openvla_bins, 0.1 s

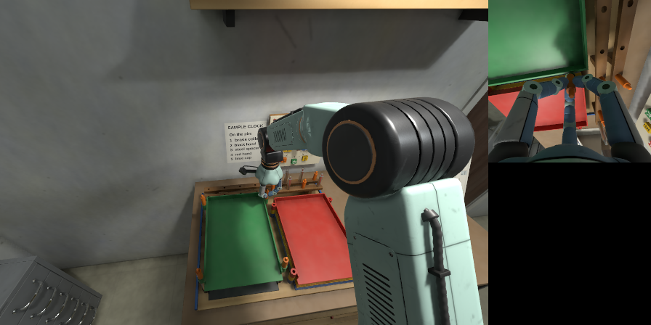R 86 118 710, 1 75 66, 55 -56 62, 7, tips 0 -10 145, 12 7 145, -10 6 146. Base. Head -8 40. Camera 710, 0 -76 -65

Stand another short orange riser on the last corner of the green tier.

128 127 127 128 128 128 0 128 111 141 147 139 147 109 140 150 128 128 128 128 128
